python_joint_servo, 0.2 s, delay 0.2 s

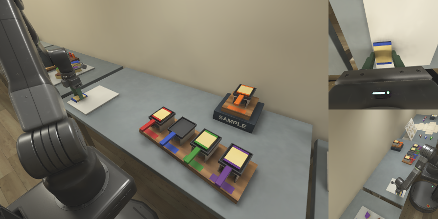R joints -68 49 79 0 51 68, 328 480 31, 0 0 -100, -1 -100 0, 49. Torso joints 500. Base. Camera 26 -385 512, 60 50 -62, 60 -80 -5
arm.servo_j([-1.180, 0.860, 1.385, 0.001, 0.892, 1.185])
arm.gripper.move(0.049)
torso.move(0.500)
base.move(0.000, 0.000, 0.000)

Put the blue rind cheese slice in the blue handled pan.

arm.servo_j([-1.156, 0.755, 1.434, 0.001, 0.949, 1.170])
arm.gripper.move(0.047)
